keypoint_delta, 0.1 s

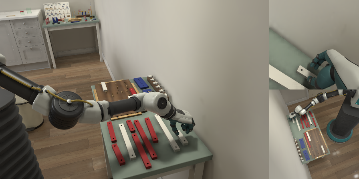R 175 619 724, 10 99 3, 95 -11 29, 26, tips 15 27 124, 24 67 126, 6 68 125, -10 40 66, -21 39 59. Base. Camera 663, -2 49 87, 100 4 0

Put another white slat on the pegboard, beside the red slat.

R501506499t500500500m500500500r500500499l499500499 B500500500
